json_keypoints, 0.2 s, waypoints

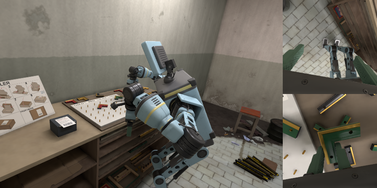R 387 -402 956, 0 -1 -100, -70 -72 1, 25. L 371 382 1043, 1 -26 -97, 0 -97 26, 110. Base. Camera 367 1129 1486, -5 -94 -34, -99 1 11
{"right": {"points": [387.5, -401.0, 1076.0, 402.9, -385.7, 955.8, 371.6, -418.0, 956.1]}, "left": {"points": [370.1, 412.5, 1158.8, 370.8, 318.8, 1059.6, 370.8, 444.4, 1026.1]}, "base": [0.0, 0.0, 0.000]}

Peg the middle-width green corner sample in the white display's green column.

{"right": {"points": [395.2, -368.9, 1076.0, 403.3, -363.1, 956.0, 386.8, -375.2, 956.0]}, "left": {"points": [370.0, 412.6, 1158.7, 370.7, 318.9, 1059.6, 370.7, 444.5, 1026.0]}, "base": [-0.2, 0.1, 0.000]}
